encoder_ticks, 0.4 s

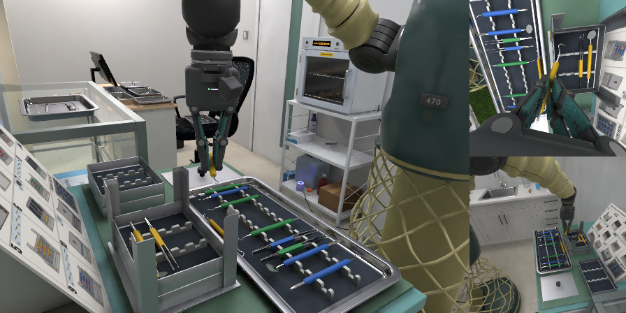R joints 133 27 35 100 -53 -57 -12, 781 -169 183, 0 0 -100, 82 -57 0, 9. Torso joints 661. Camera 1109 223 375, -66 -67 -35, -72 69 3
3558,2350,2444,3188,1447,1398,1916,9,661

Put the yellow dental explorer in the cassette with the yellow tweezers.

3449,2336,2508,3051,1416,1356,1640,6,661
